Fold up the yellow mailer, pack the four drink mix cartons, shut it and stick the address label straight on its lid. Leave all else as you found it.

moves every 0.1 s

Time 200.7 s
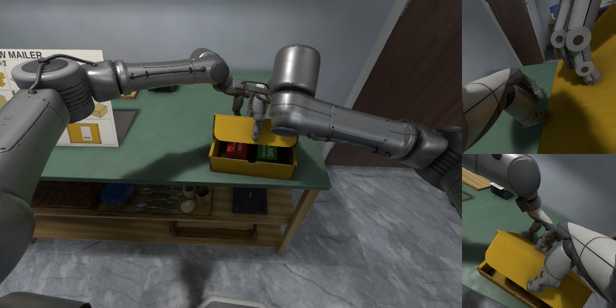C550 R515599363481598501503500600066t510501634i525581635m506585634r489581631e605578312 L515622393512597477411500454026t515470634i525428635m506428635r489428631e419557339

R500520488517500505500t500508501
R500521489517499505500e514532475
R500522490518499505500t500508501e512532473
R500521491517499505500t500508501r499499500
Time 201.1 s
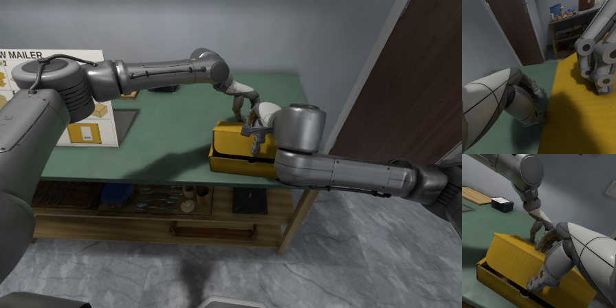C549 R515606359475593526503474597066t510500634i525581635m506584634r489582631e610591302 L515622393512597477411500454027t515471634i525428635m506428635r489428631e419558339

R499514494510499503500t500508501
R499507497t500508501
R499504500500500501500t500508500r500499500
Rt500507500
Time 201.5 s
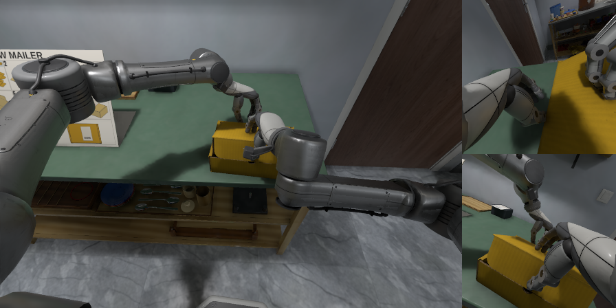C549 R515609358472590534503465594065t511502634i525581635m506585634r489584631e612596297 L515622393512597477411500454027t515471634i525428635m506428635r489428631e419558339

Rt500507500r500499500
Rt500507501
Rt500507501
Rt500507501
